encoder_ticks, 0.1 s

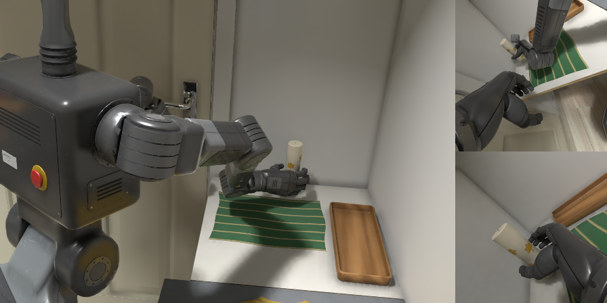R joints 76 -4 -142 49 -163 71 41, 696 -90 85, 95 26 -17, 26 -97 0, 55, tips 15 10 125, 21 79 125, 4 81 125, -12 80 122, -28 81 109. L joints 28 25 -28 122 39 -91 6, 418 101 140, 0 0 -100, -77 64 0, 55, tips 15 -12 124, 21 -82 126, 4 -82 125, -12 -83 122, -28 -85 109. Torso joints 321. Base. Camera -547 -852 818, 70 57 -43, 65 -76 5
2914,2001,433,2601,198,2860,2520,55,15,10,125,21,79,125,4,81,125,-12,80,122,-28,81,109,2367,2329,1731,3433,2486,1012,2116,55,15,-12,124,21,-82,126,4,-82,125,-12,-83,122,-28,-85,109,321,0,0,2048

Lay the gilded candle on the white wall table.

2906,1995,434,2578,199,2847,2514,47,15,14,125,21,74,125,4,76,125,-12,75,122,-28,77,109,2366,2329,1731,3433,2486,1012,2116,55,15,-11,124,21,-81,126,4,-83,125,-12,-83,122,-28,-84,109,321,0,0,2048
